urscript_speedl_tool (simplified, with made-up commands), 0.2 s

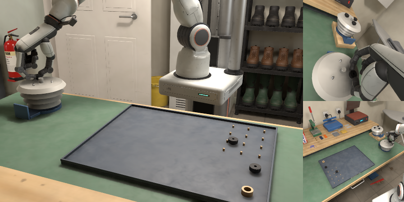R -407 337 1080, -1 100 0, -87 -1 -50, 2, tips 13 48 155, 36 81 157, 9 63 99, -14 58 88, -31 57 80. Base. Camera 1263, 0 36 93, 100 0 0

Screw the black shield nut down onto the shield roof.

speedl(in_tool([0.000, 0.000, 0.000, 0.00, 0.00, 0.00]), a=5)
rq_move(255)
set_thumb([0.019, -0.007, -0.004])
set_index([-0.018, 0.005, -0.003])
set_middle([0.000, 0.000, 0.000])
set_ring([0.000, 0.000, 0.000])
set_little([0.000, 0.000, 0.000])
set_base([0.000, 0.000, 0.00])
